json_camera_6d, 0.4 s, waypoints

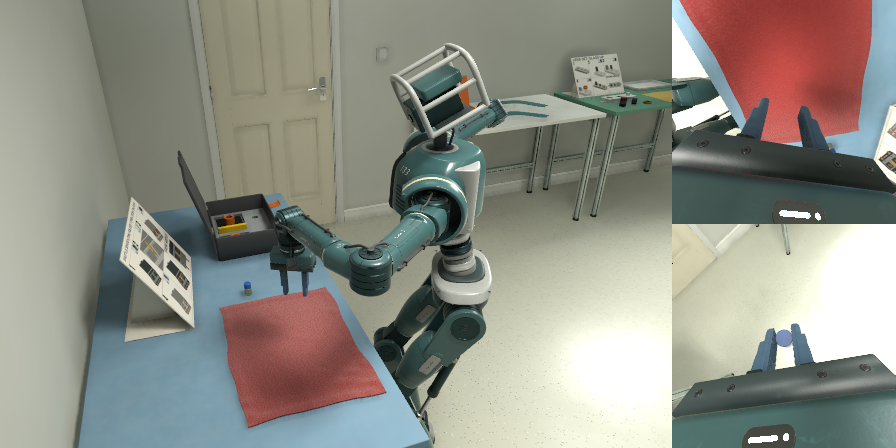R 439 -221 2255, 14 40 90, 98 9 -19, 21. L -107 175 1366, 3 89 46, -98 -5 17, 42. Base. Camera 945, -3 -89 -46
{"right": {"position": [0.439, -0.221, 2.255], "rotation": [0.157, -0.911, 0.382, 0.977, 0.086, -0.195], "gripper": 0.021}, "left": {"position": [-0.107, 0.175, 1.366], "rotation": [-0.172, 0.454, -0.874, -0.985, -0.053, 0.167], "gripper": 0.042}, "base": [0.000, 0.000, 0.000]}

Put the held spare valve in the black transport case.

{"right": {"position": [0.438, -0.221, 2.254], "rotation": [0.156, -0.911, 0.381, 0.977, 0.085, -0.196], "gripper": 0.002}, "left": {"position": [-0.108, 0.176, 1.366], "rotation": [-0.172, 0.455, -0.874, -0.985, -0.051, 0.167], "gripper": 0.042}, "base": [0.045, 0.026, 0.195]}
